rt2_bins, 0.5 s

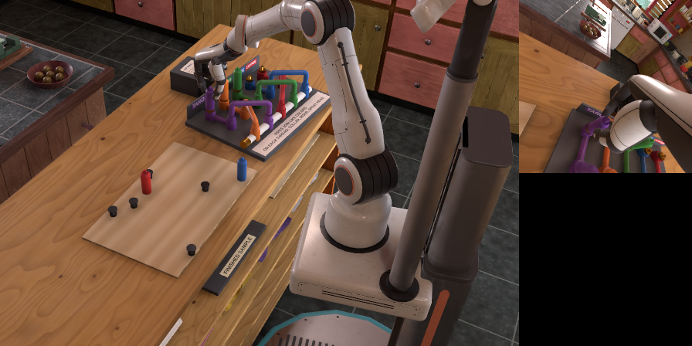R 575 -474 119, 0 -1 -100, 87 -50 0, 15, tips 23 41 176, 22 91 178, 10 64 99, -14 59 88, -30 57 80. Base. Camera 84 1125 1234, 15 -74 -65, -97 -23 5

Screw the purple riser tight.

0 128 128 128 128 128 128 255 115 139 128 140 117 128 128 128 128 128 128 128 128 128 128 128 128 128
